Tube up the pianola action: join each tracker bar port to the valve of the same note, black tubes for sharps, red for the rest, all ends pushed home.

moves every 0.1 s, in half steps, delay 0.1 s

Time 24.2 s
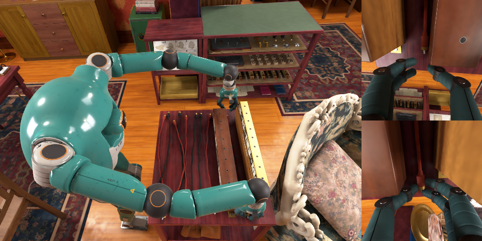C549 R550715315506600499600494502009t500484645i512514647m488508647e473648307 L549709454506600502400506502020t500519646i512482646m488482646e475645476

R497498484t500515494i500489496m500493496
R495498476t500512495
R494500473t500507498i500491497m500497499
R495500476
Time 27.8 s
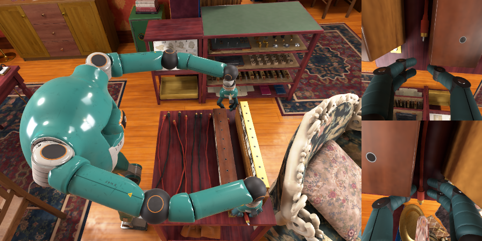C549 R547715316506600500598494521019t500481645i512518647m488518646e471648303 L549709454506600502400506502020t500519646i512482646m488482646e475644476

hold
Rt500504501i500494500m500495500
hold
Rt500504500i500494500m500495500
Rt500506500i500494500m500495500
Ri500494500m500495500
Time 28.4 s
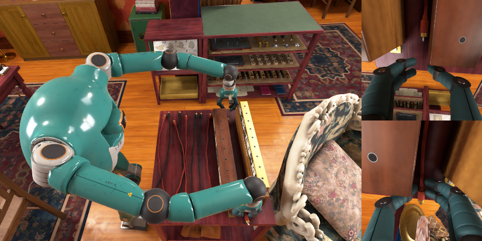C549 R547715316506600499598494521012t500484646i512513647m488513647e471648303 L549709454506600502400506502020t500519646i512482646m488482646e475645476

Rt500505500i500494500m500495500
Rt500500499i500494500m500500499
Rt500500499i500493499m500500499
Ri500492499
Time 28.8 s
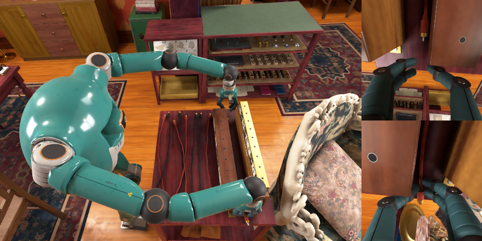C549 R547715316506600500598494521006t500487646i512508648m488511647e471648303 L549709454506600502400506502020t500519646i512482646m488482646e475645476

Rt500505499i500495498m500496499
Rt500514494i500490494m500489496
Rt500521490i500484491m500484493
Rt500523488i500483490m500483492
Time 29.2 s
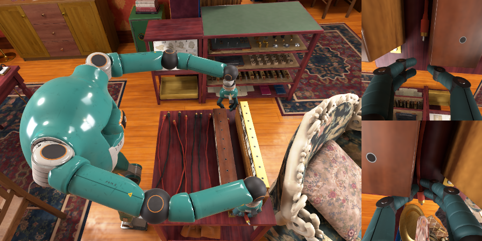C549 R547715316506600500598494521004t500487645i512505647m488510646e471648303 L549709454506600502400506502020t500519646i512482646m488482646e475645476

Rt500522489
hold
hold
R499496498500502500500
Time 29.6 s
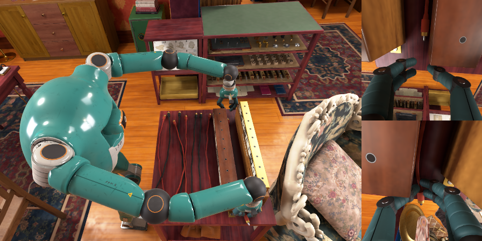C549 R547715316506600500598494521002t500488645i512505647m488509646e471649303 L549709454506600502400506502020t500519646i512482646m488482646e475644476

R499488498500504500500
R501474498499508498500
R501460498501512496500
R499450496501514489500
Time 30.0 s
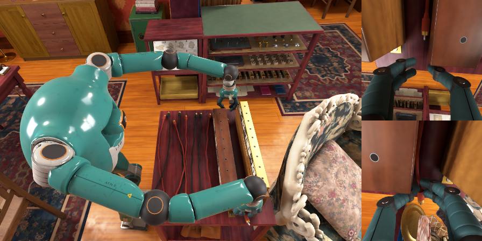C549 R547712316507600499598494518002t500488645i512505647m488509646e471647302 L549709454506600502400506502020t500519646i512482646m488482646e475644476

R499446496501518483500
R497450503502520479500
R495456512500520477500e477484450
R494466523498516478500
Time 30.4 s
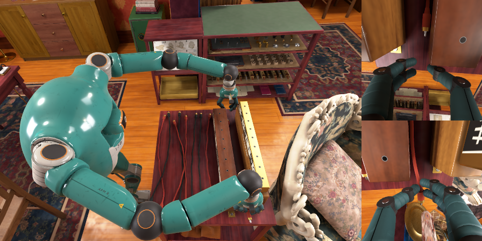C549 R547701316518598498598482505002t500488645i512505647m488509646e467644291 L549709454506600502400506502020t500519646i512482646m488482646e475644476

R494476535497512482500
R494488543495510489500
R496498549492508494500
R497502549491508498500
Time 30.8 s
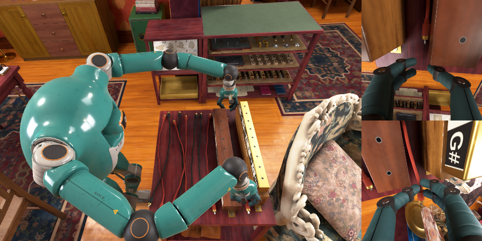C549 R546696323531595493595469496002t500488645i512504646m488509646e465643287 L549709454506600502400506502020t500519646i512482646m488482646e475645476

R499504546492508500500
R500504544492506500500
R502504541492506500500
R500504535492506500500
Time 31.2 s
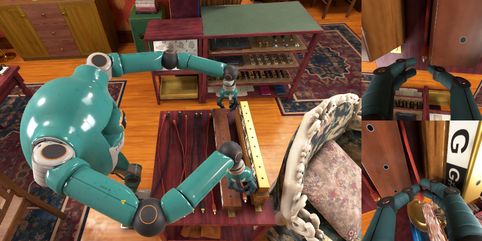C549 R546697333531594485594467493002t500488645i512504646m488509646e469643295 L549709454506600502400506502020t500519646i512482646m488482646e475645476

R501504531494506500500
R500504523496504501500
R501502516498502501500
hold
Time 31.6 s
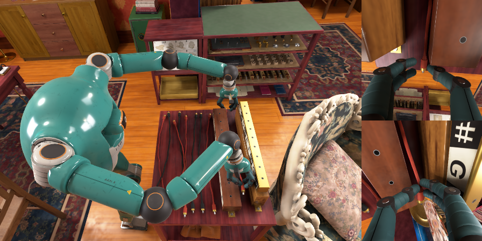C549 R546697339530593479594467491002t500488645i512504646m488509646e472643303 L549709454506600502400506502020t500519646i512482646m488482646e475645476

hold
R500500500
hold
hold
L499504498500504500500e501494498
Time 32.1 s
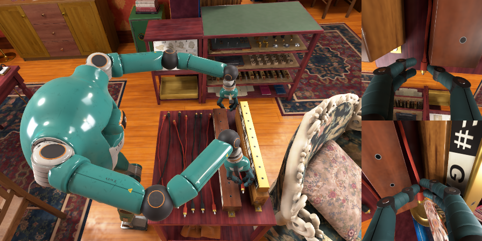C549 R546697340530593479594467490002t500488645i512504646m488509646e472643304 L549709454506600502400506502020t500519646i512482646m488482646e475645476

L496510495500510500500
L496516493500518500500
L496524493500522500500
L498522494500516500500
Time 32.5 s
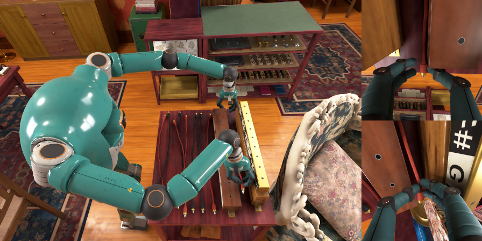C549 R546697340530593479594467490002t500488645i512504646m488509646e472643304 L548711453506600501401506510020t500519646i512482646m488482646e475645476

L499520496
L498516499500502500500
L498510501
hold
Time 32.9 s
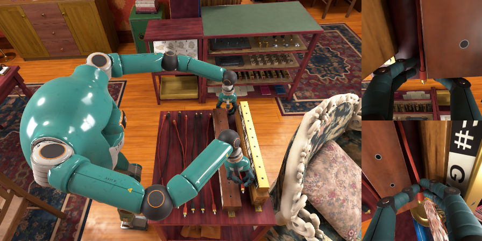C549 R546697340530593479594467490002t500488645i512504646m488509646e472643304 L548715452506600501402506517019t500519646i512482646m488482646e475647476

Lt500501500
hold
hold
Lt500497500i500503500m500503500
Li500504500m500504500
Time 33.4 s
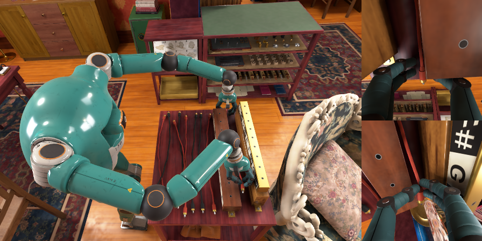C549 R546697340530593479594467490001t500488645i512504646m488509646e472643304 L548715452506600501402505517019t500518645i512482646m488482646e475647475

L502504501t500496500i500504500m500504500
L502504501t500496500i500504500m500504500
Li500504500m500504500
Lt500496500i500504500m500504500
